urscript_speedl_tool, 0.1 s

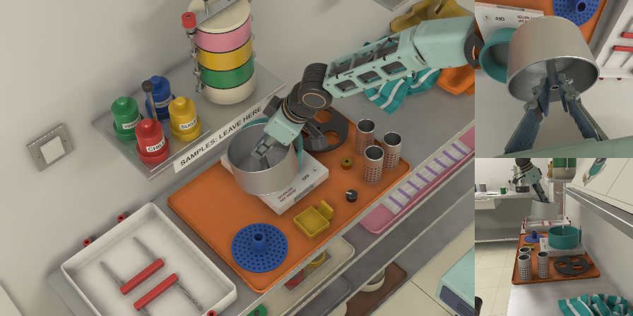R -36 1219 993, -41 88 22, -46 1 -89, 16. Base. Camera 1474, -6 78 62, 100 7 0

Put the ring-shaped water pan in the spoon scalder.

speedl(in_tool([0.024, -0.149, -0.045, -0.49, -0.14, -0.65]), a=5)
rq_move(235)
set_base([0.000, 0.000, 0.00])
